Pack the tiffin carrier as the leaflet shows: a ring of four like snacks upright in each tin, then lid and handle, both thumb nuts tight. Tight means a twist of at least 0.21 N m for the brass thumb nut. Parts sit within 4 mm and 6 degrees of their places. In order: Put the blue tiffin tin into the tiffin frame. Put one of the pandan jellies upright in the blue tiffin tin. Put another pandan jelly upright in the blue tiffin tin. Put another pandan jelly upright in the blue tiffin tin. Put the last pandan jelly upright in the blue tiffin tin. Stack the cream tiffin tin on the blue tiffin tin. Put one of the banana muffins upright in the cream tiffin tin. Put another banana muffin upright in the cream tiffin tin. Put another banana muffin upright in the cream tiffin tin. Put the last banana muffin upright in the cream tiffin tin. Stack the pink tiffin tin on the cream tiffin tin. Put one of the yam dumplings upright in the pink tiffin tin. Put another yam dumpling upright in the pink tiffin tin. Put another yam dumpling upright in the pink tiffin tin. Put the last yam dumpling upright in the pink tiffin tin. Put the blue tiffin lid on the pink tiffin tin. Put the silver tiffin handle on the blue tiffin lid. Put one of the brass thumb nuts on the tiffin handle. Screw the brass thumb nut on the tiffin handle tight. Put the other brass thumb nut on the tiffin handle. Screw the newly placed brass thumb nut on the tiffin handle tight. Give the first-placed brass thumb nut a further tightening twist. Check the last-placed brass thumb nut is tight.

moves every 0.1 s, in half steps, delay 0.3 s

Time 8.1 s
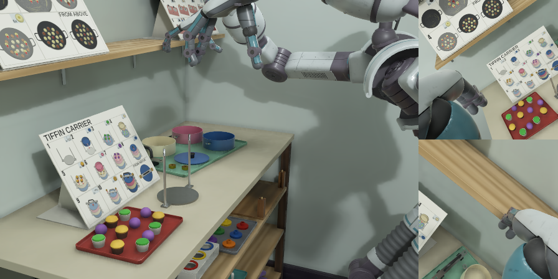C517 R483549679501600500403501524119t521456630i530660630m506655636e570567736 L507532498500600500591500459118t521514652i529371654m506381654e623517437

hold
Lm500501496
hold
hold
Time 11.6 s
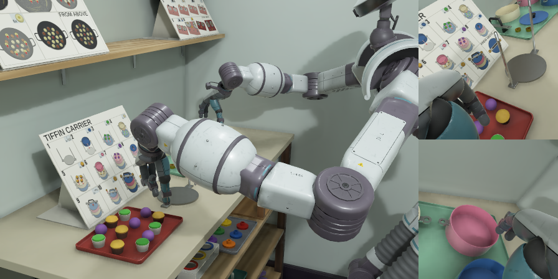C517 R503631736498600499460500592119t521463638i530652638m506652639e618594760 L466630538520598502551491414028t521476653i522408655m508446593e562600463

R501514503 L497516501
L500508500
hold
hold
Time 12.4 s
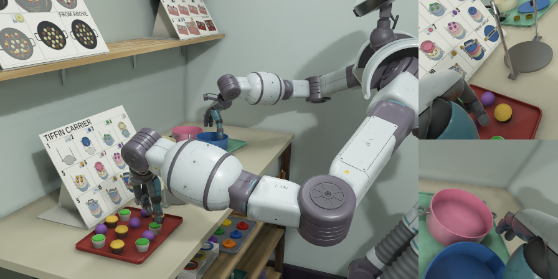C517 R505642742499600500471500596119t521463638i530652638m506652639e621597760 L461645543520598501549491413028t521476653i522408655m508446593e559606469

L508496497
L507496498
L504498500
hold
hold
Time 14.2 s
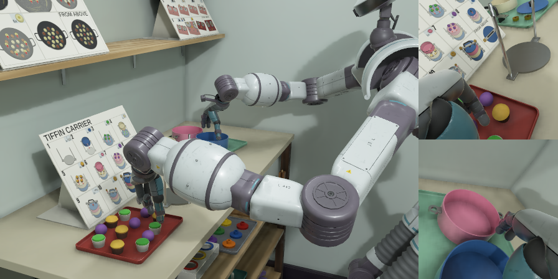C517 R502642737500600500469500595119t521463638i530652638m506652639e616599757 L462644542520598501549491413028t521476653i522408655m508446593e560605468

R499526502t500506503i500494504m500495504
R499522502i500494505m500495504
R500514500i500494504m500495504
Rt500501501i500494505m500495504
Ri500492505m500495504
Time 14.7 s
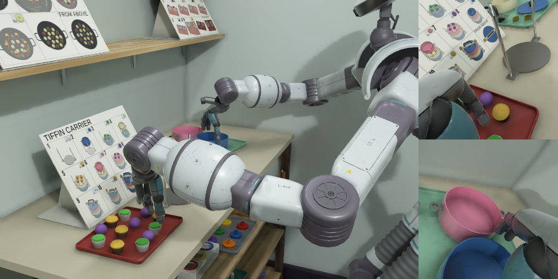C517 R502645738500600500469500595119t521465640i530650640m506650641e617600757 L462644542520598501549491413028t521476653i522408655m508446593e560605468

Rt500496498i500491506m500495504
Rt500494496i500489506m500495503
Ri500489506m500494503
Ri500488507m500494503
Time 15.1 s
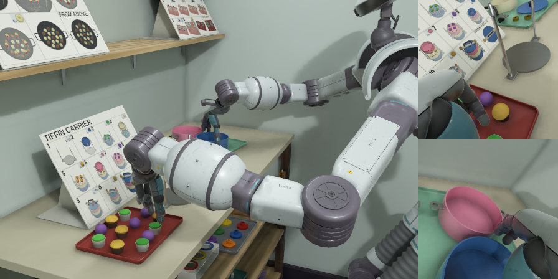C517 R502646738498600502469498595119t521469642i530650642m506644646e617601757 L462644542520598501549491413028t521476653i522408655m508446593e560605468

Ri500488507m500495503
Ri500486507m500496503
Ri500484508m500501500
R501514498i500483508m500501499
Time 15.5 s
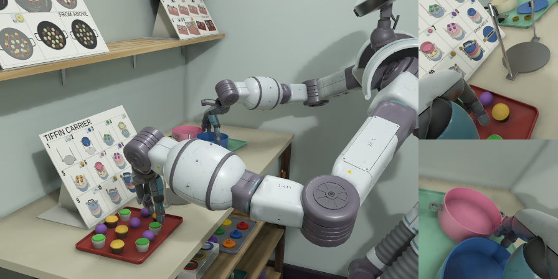C517 R502646738498600503469497595119t521463638i530648644m506637650e617601757 L462644542520598501549491413028t521476653i522408655m508446593e560605468

Ri500483508
Ri501482507
hold
Ri502486505
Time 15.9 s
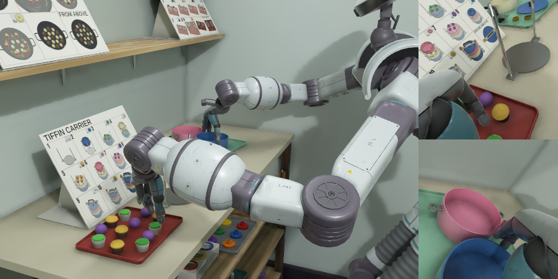C517 R502645738498600503470496595119t521463638i529644647m506636652e617600757 L462644542520598501549491413028t521476653i522408655m508446593e560605468

Ri502494503
Rt500504502i502494502m500498500
Rt500504503
Rt500504503m500498501
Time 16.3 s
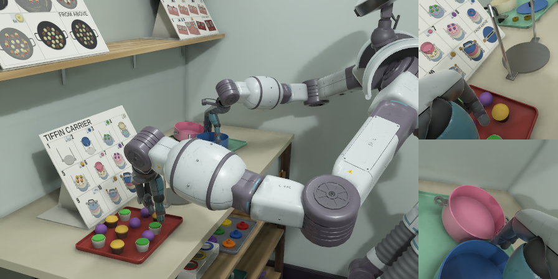C517 R502645738497600504470495595119t521463638i527632653m506636651e617600757 L462644542519598501549491413028t521476653i522408655m508446593e560605468

hold
hold
Ri500497501
hold
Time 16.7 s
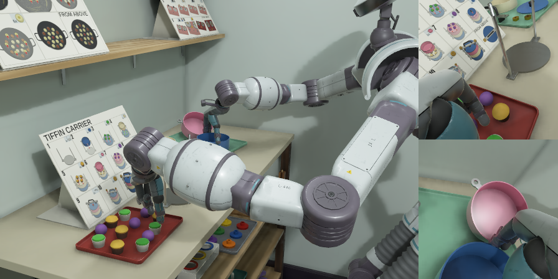C517 R502646738498600502469497595119t521465640i529627654m506634651e617601757 L462644542520598501549491413028t521476653i522408655m508446593e560605468

hold
hold
Rt500501500
R499498502
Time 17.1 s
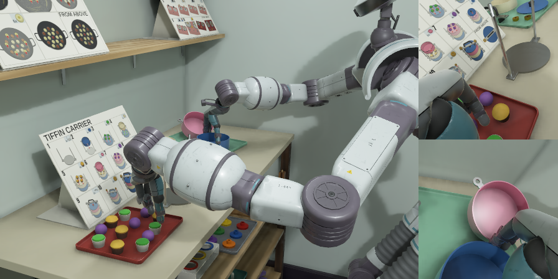C517 R502646737499600502469498595119t522467641i529628654m506634652e617601757 L462644542520598501549491413028t521476653i522408655m508446593e560605468

R499476502e493484506
R494448487e483478504
R491424462t500504502i500497501m500498501e466480494
R485416437498498499500t500505502m500497501e451486483
R482424423t500499500i500505498m500501500e440490477
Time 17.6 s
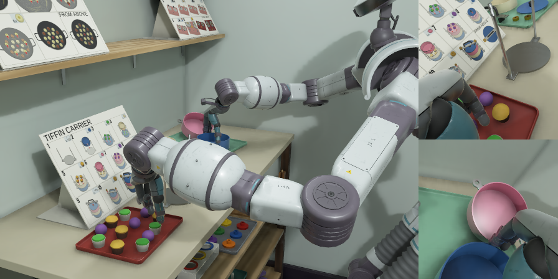C517 R502645738499600501469498595119t522467641i530627654m506634652e617599757 L462644542520598501549491413028t521476653i522408655m508446593e560605468

R486456446499498497500t500502502i500502499m500499502
R493484478t500505504i500500499m500497502
Rt500505503i500501499
R501502503m500494500
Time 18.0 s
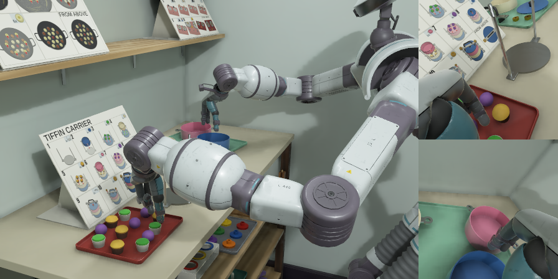C517 R500630729499600500469500595119t522471643i529622656m506632653e608596755 L462644542520598501549491413028t521476653i522408655m508446593e560605468

Rt500500499i501505498
Ri501505498m500495500
Ri501510497m500494500
R500500500i500510497 L500500500
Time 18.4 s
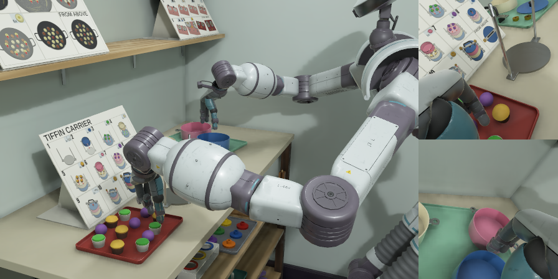C517 R499626724500600500468500595119t522475645i529618657m506629655e606596754 L462644542520598501549491413028t521476653i522408655m508446593e560605468

Rm500495500
Rt500499500m500495500
Rm500495500
Rt500494496m500495500
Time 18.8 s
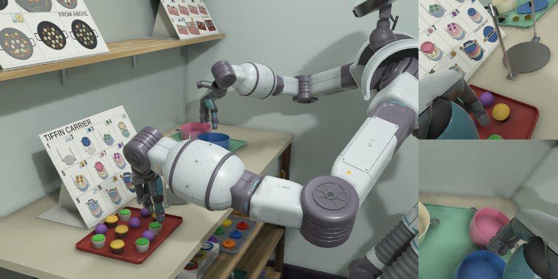C517 R499626724500600500468500595119t522474644i530621656m506622654e605596754 L462644542520598501549491413028t521476653i522408655m508446593e560605468

Rt500492495m500495500
Rt500492495m500495500
Rt500495497m500495500
Rt500497498m500495500
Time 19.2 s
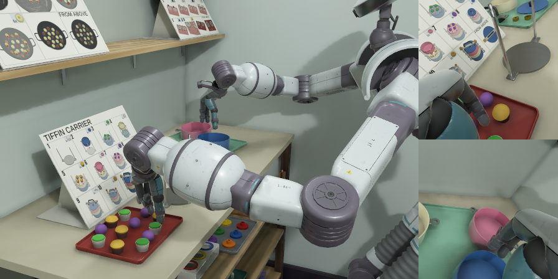C517 R499626724500600500468500595119t521472644i530623656m506616654e606596754 L462644542520598501549491413028t521476653i522408655m508446593e560605468

Rm500495500
Rm500495500
Rm500495500
Rm500495500
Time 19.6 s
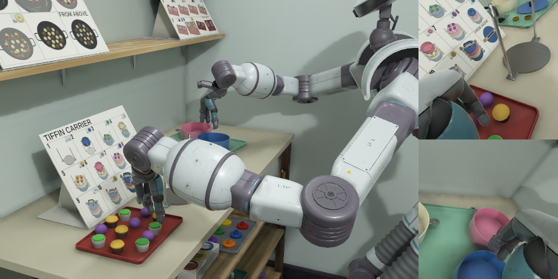C517 R499626724500600500468500595119t521464638i530623656m506610654e606596754 L462644542520598501549491413028t521476653i522408655m508446593e560605468

Rm500495500
Rm500495500
Rm500495500
Rm500495500
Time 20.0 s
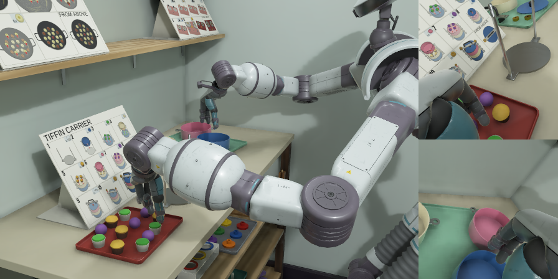C517 R499626724500600500468500595119t521463638i530623656m506604654e606596754 L462644542520598501549491413028t521476653i522408655m508446593e560605468

Rm500495500
Rm500495500
Rm500495500
Rm500495500
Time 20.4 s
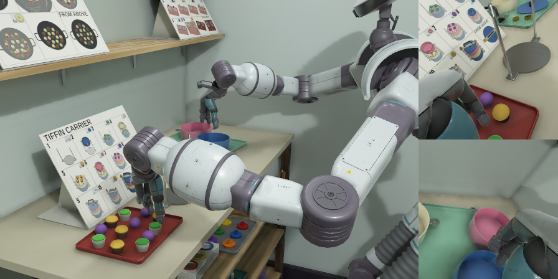C517 R499626724500600500468500595119t521463638i530623656m506598654e606596754 L462644542520598501549491413028t521476653i522408655m508446593e560605468

Rm500495500
Rm500495500
Rm500495500
Rm500495500
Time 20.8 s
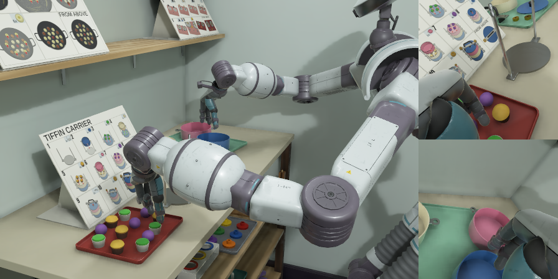C517 R499626724500600500468500595119t521463638i530623656m506592654e606596754 L462644542520598501549491413028t521476653i522408655m508446593e560605468

Rm499495500
Rm499495500
Rm500495500
Rm500495500
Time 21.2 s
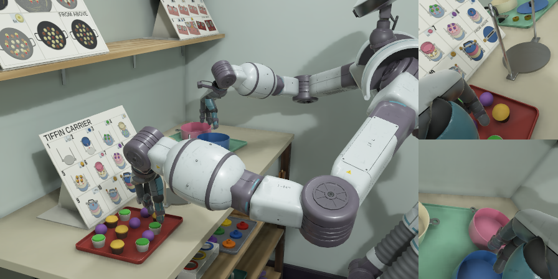C517 R499626724500600500468500595119t521463638i530623656m506585654e606596754 L462644542520598501549491413028t521476653i522408655m508446593e560605468

Rm500495500
Rm500495500
Rm500495500
Rm500495500
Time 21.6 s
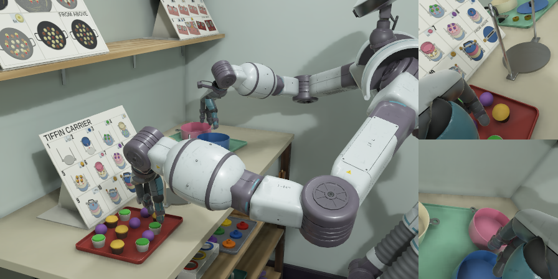C517 R499626724500600500468500595118t521463638i530623656m506579654e606596754 L462644542520598501549491413028t521476653i522408655m508446593e560605468

Rm500495500
Rm500495500
Rm500495500
Rm500495500
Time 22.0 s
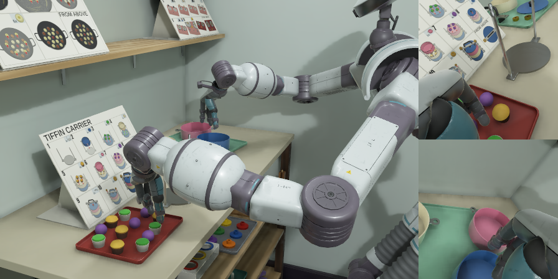C517 R499626724500600500468500595115t521463638i530623656m506573654e606596754 L462644542520598501549491413028t521476653i522408655m508446593e560605468

Rt500507504i500499501m500498499
Rt501500500i500505499m500499500
Rt500503502i500501499m500499500
Rt500502501i500498499
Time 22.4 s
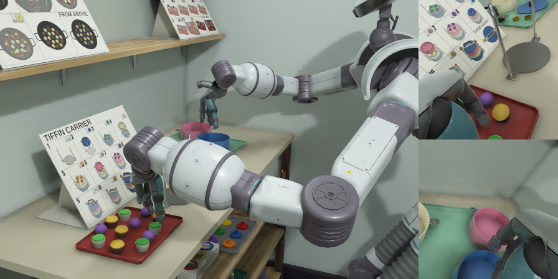C517 R499626724500600500468500595112t521463638i530623656m506567655e606596754 L462644542520598501549491413028t521476653i522408655m508446593e560605468

hold
Ri500496500
Ri500495500
Ri500495500
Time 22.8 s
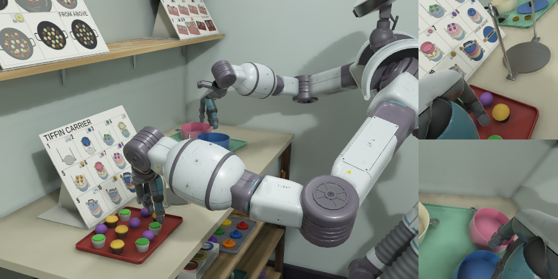C517 R499626724500600500468500595108t522467640i530623655m506565654e606596754 L462644542520598501549491413028t521476653i522408655m508446593e560605468

Rt500495497i500496500
Rt500494497i500496500
Ri500495500
hold
Ri500495500
Ri500495500
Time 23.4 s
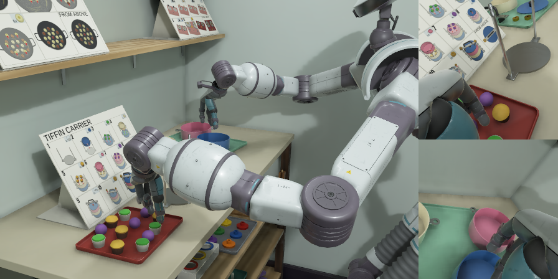C517 R499626724500600500468500595104t521466640i530616655m506565654e606596754 L462644542520598501549491413028t521476653i522408655m508446593e560605468

Ri500495500
Ri500495500
Ri500495500
Ri500495500
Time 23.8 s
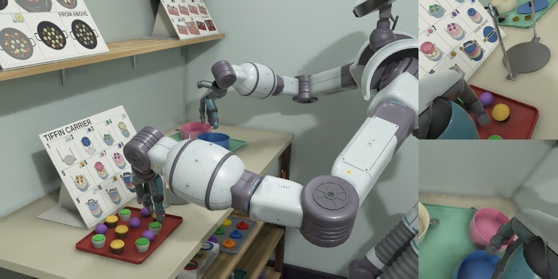C517 R499626724500600500468500595103t522463638i529607655m506565654e606596754 L462644542520598501549491413028t521476653i522408655m508446593e560605468

Ri500495500
Ri500495500
Ri500495500
Ri500495500
Ri501495500
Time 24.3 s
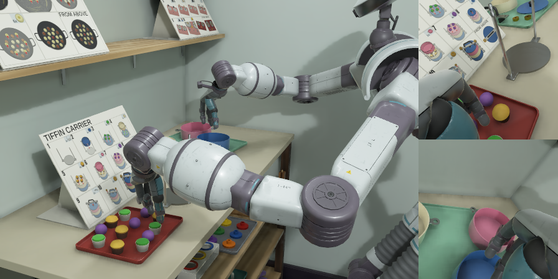C517 R499626724500600500468500595100t522463638i529601655m506565654e606596754 L462644542520598501549491413028t521476653i522408655m508446593e560605468

Ri501495500
Ri500495500
Ri500495500
Ri500495500
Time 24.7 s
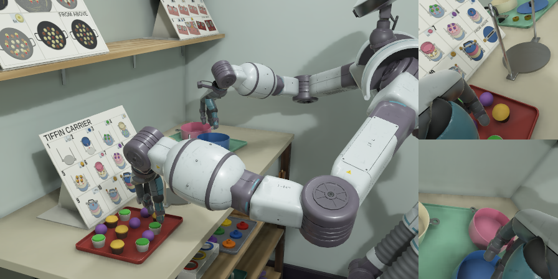C517 R499626724500600500468500595097t522463638i530595655m506565654e606596754 L462644542520598501549491413028t521476653i522408655m508446593e560605468

Ri500495500
Ri500495500
Ri500495500
Ri500495500
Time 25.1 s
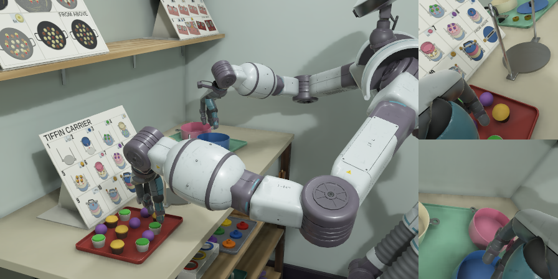C517 R499626724500600500468500595094t522463638i530589655m506565654e606596754 L462644542520598501549491413028t521476653i522408655m508446593e560605468

Ri500495500
Ri500495500
Ri500494500
Ri500494500
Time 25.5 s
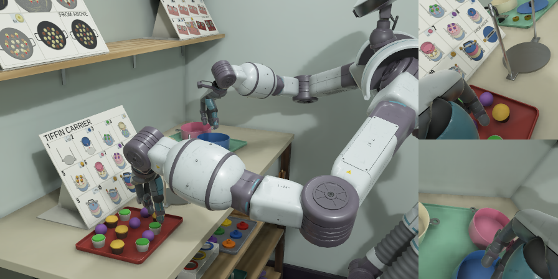C517 R499626724500600500468500595091t522463638i530583655m506565654e606596754 L462644542520598501549491413028t521476653i522408655m508446593e560605468

Ri500494500
Ri500494500
Ri500494500
Ri500494500
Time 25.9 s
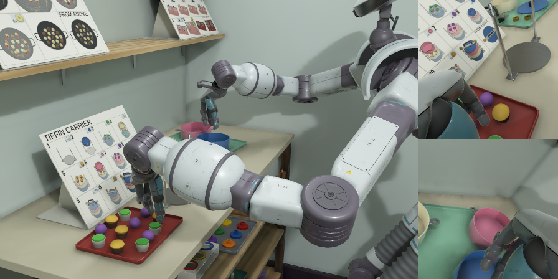C517 R499626724500600500468500595087t522463638i530576655m506565654e606596754 L462644542520598501549491413028t521476653i522408655m508446593e560605468

Ri500494500
Rt500509505i500494497m500497498
Rt500501501i500499499m500499500
Rt500504502i500499500
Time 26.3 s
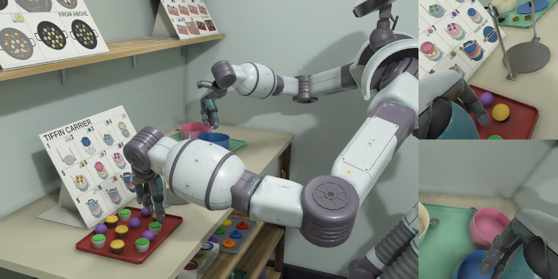C517 R499626724500600500468500595084t522463638i530569655m506565654e606596754 L462644542520598501549491413028t521476653i522408655m508446593e560605468

Rt500502501m500501501
Rt500504501
Rt500505503m500501500
Rt500504503
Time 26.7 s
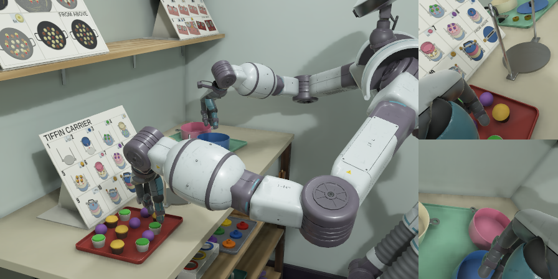C517 R499626724500600500468500595078t522466640i530565654m506563654e606596754 L462644542520598501549491413028t521476653i522408655m508446593e560605468

Rt500504503
hold
hold
hold
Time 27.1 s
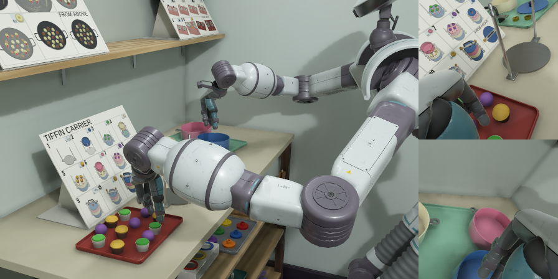C517 R499626724500600500468500595071t522473644i530564655m506564654e606596754 L462644542520598501549491413028t521476653i522408655m508446593e560605468

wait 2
Rt500501500i500497499m500499499
Rt500508502i499491496m501496498
Rt500497498i500501500m500500501
Rt500498499m500501501
Rt500496499
Rt500499500
hold
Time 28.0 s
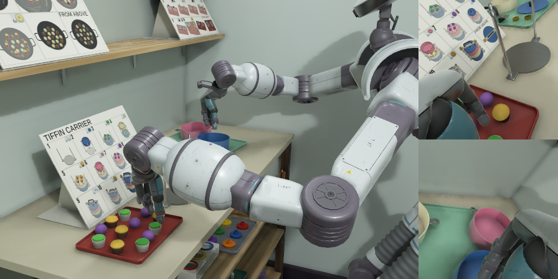C517 R499626724500600500468500595062t522478646i529558652m506562653e606596754 L462644542520598501549491413028t521476653i522408655m508446593e560605468

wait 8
Rt500502501i500496499m500498499
Rt500511504i499490496m500495497
Rt501520506i499485493m501492496
Rt501518505i499488494
Rt501512503
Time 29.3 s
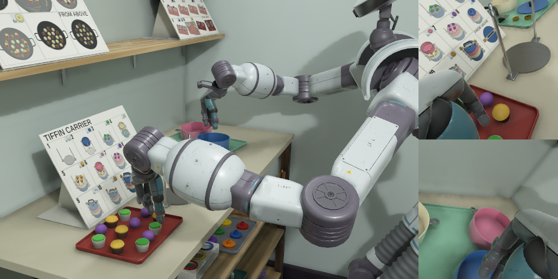C517 R499626724500600500468500595070t521474645i530564654m506564654e606596754 L462644542520598501549491413028t521476653i522408655m508446593e560605468

Rt499483494i501514506m499507503
Rt499484496m499508504
Rt499490499i501513506
Rt500496498
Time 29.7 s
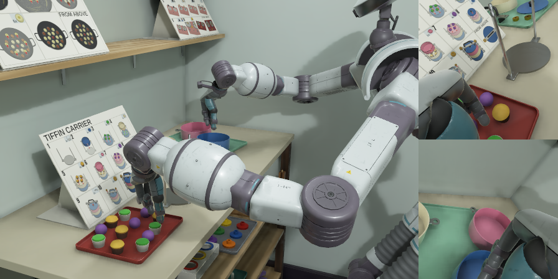C517 R499626724500600500468500595040t522493651i529549648m507557651e606596754 L462644542520598501549491413028t521476653i522408655m508446593e560605468

Rt500496498
Rt500494496
Rt500497498
hold
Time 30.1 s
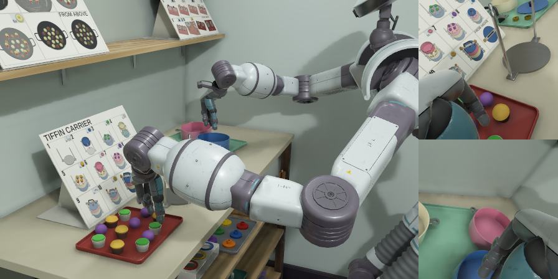C517 R499626724500600500468500595065t521479648i530564655m506564654e606596754 L462644542520598501549491413028t521476653i522408655m508446593e560605468

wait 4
Rt500501500i500496498m500498499
Rt500509503i500490496m500495498
Rt500518506i499485493m501492496
Rt500518506
hold
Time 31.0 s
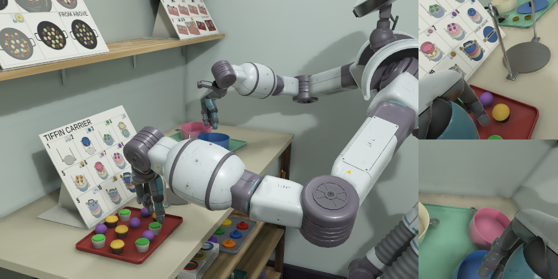C517 R499626724500600500468500595069t522474644i530563654m506564654e606596754 L462644542520598501549491413028t521476653i522408655m508446593e560605468

Rt501506501
Rt500495500i501515507m499508504
Rt500510502
Rt499509502
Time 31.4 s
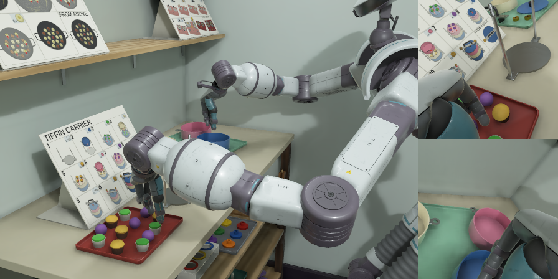C517 R499626724500600500468500595040t522493651i529549648m507556651e606596754 L462644542520598501549491413028t521476653i522408655m508446593e560605468

Rt500508502
Rt500504500
Rt500506500i500501500
Rt500508500
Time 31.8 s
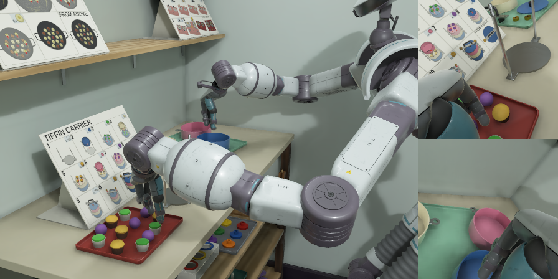C517 R499626724500600500468500595044t521500653i530563654m506564654e606596754 L462644542520598501549491413028t521476653i522408655m508446593e560605468

Rt500509500
Rt500510500
Rt500511500
Rt500511500
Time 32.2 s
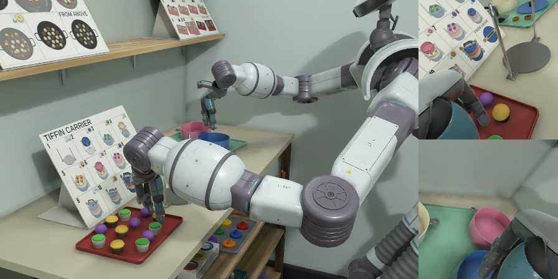C517 R499626724500600500468500595038t521506653i530564654m506564654e606596754 L462644542520598501549491413028t521476653i522408655m508446593e560605468

Rt500511500
Rt500511500
Rt500511500
Rt500510500
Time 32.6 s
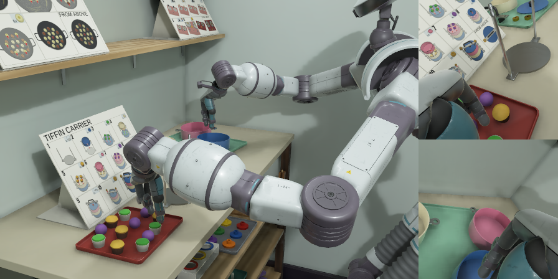C517 R499626724500600500468500595026t522519653i530564655m506564654e606596754 L462644542520598501549491413028t521476653i522408655m508446593e560605468

Rt500509500
Rt500508500
Rt500507500
Rt500507500
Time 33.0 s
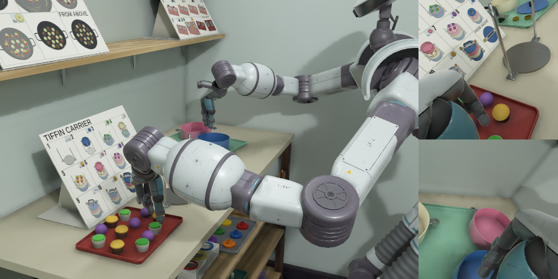C517 R499626724500600500468500595013t522531653i530564655m506564654e606596754 L462644542520598501549491413028t521476653i522408655m508446593e560605468

Ri500510501m500508500
Rt499500500i500505499m500509500
Rt499494500i500511500m500509499
Rt500491500i500510500m500510500
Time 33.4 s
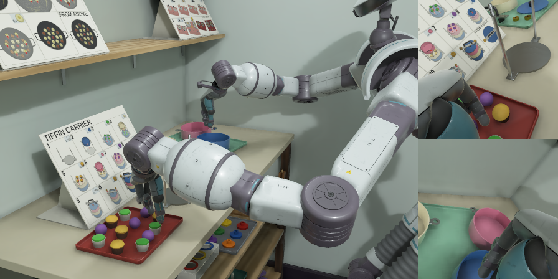C517 R499626724500600500468500595004t522541653i530564655m506564654e606596754 L462644542520598501549491413028t521476653i522408655m508446593e560605468

Rt500489500i500511500m500510500
Rt500488500i500512500m500511500
Rt500488500i500513500m500512500
Rt500488500i500515501m500512501
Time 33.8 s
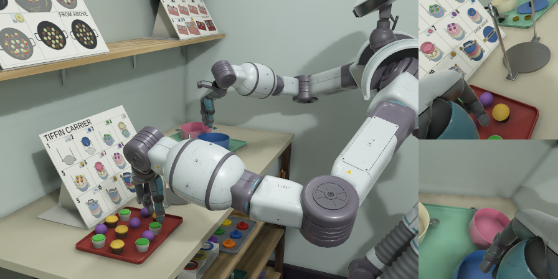C517 R499626724500600500468500595017t521538653i530575654m506575654e606596754 L462644542520598501549491413028t521476653i522408655m508446593e560605468

Rt500489500i500514500m500513501
Rt500489500i500512500m500514500
Rt500489500i500511500m500514500
Rt500488500i500511500m500513500
